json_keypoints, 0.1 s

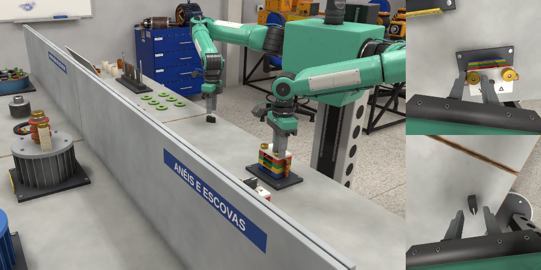R 381 -335 60, 0 0 -100, -93 -37 0, 38. L 573 173 107, 1 0 -100, -45 -89 -1, 30. Base. Camera 1447 793 622, -61 -68 -40, -74 67 1
{"right": {"points": [380.5, -335.3, 179.9, 407.5, -324.3, 60.0, 353.9, -345.4, 59.9]}, "left": {"points": [572.5, 173.1, 227.4, 562.2, 151.1, 107.2, 584.8, 195.8, 107.5]}, "base": [0.0, 0.0, 0.000]}

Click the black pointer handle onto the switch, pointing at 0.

{"right": {"points": [381.1, -334.6, 164.6, 408.2, -323.6, 44.7, 354.7, -344.7, 44.5]}, "left": {"points": [572.6, 173.7, 227.4, 574.5, 148.9, 107.4, 572.9, 198.9, 107.5]}}
